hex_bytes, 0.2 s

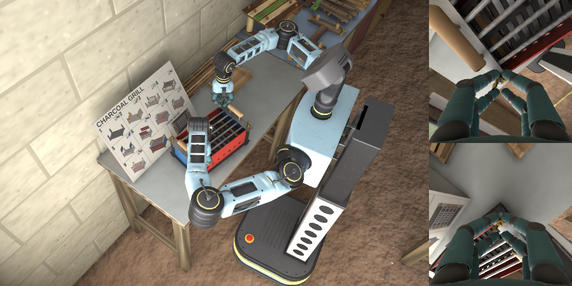R 66 1215 1038, 0 100 0, 100 0 8, 3, tips 19 -10 131, 19 9 131, -19 10 131, -19 -9 131. L -22 1216 738, 0 100 0, 99 0 11, 3, tips 18 10 132, 19 -9 131, -19 -9 131, -19 9 131. Base. Camera 2157, 2 83 56, 100 -3 0

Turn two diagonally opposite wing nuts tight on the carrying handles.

7F88087347FE7FE7C2EDF80080080080081180980080080080080080080D7F973C7FB7FF7CAF30800800800800800800800800800800800800800800800
